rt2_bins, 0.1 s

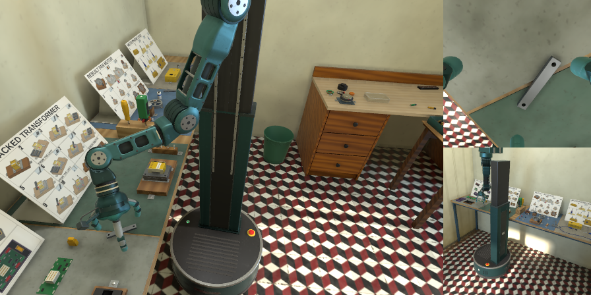R 418 -249 868, -1 0 -100, -81 -59 1, 122, tips 0 -70 153, 59 34 153, -60 34 153. Base. Camera 843 117 1573, -78 -11 -61, -17 98 4

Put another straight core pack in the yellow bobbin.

0 128 128 128 128 128 128 44 128 128 128 128 128 128 128 128 128 128 128 128
